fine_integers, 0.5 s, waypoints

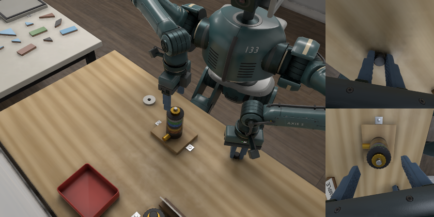R 398 -74 1005, -2 1 -100, -100 -1 2, 75. L 367 156 835, 0 -1 -100, 39 -92 1, 20. Base. Camera 943 215 1639, -57 -35 -74, -53 85 1
39833,-7449,100522,22342,-22038,-286,7500,36705,15626,83540,30744,6168,-15,1988,0,0,0

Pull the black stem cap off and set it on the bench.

40056,-5368,100446,21684,-22697,-312,7500,36718,15638,83343,30747,6175,-23,0,-19,12,0
